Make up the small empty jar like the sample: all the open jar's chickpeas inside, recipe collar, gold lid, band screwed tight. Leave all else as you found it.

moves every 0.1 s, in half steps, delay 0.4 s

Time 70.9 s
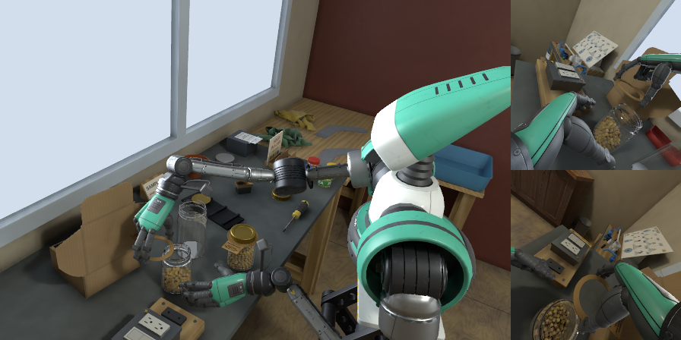C529 R454677449500600499453499412089t515494625i524597625m506599625r490542556l478541551e539645501 L483695444432537563568500573096t515512623i521394624m504394625r487393622l472396602e588693369

R528506531484500466500
R523510525487500473500
R516516518491500479500e496480498
R509522511e496484498
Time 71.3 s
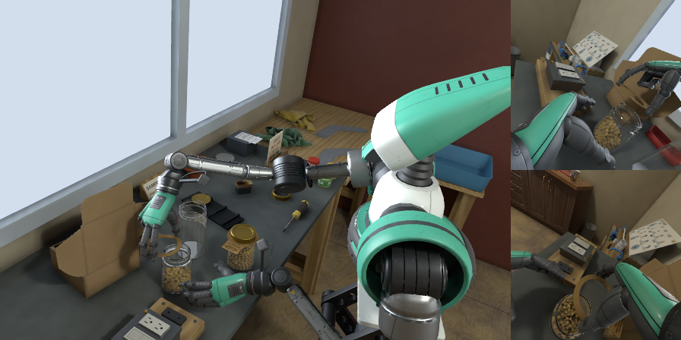C529 R459678453518598490453500412089t515494625i524597625m506599625r490542556l478541551e539643501 L483695444432538563568500573096t515512623i521394624m504394625r487393622l472396602e588693369

R503522506500500496500e500494498
R504520500e502504502
R506516497e503512508
R505508495500500504500
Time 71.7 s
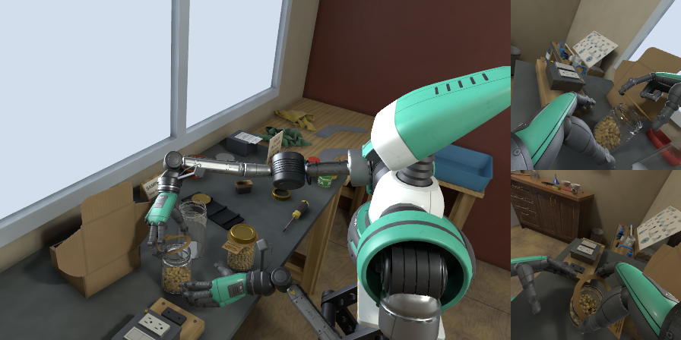C529 R464681458536592482453501412089t515494625i524597625m506599625r490542556l478541551e538640500 L483695444432538563568500573096t515512623i521394624m504394625r487393622l472396602e588693369

R509506495503500508500
R509504495508500515500
R510506497513500523500
R508506497515500526500
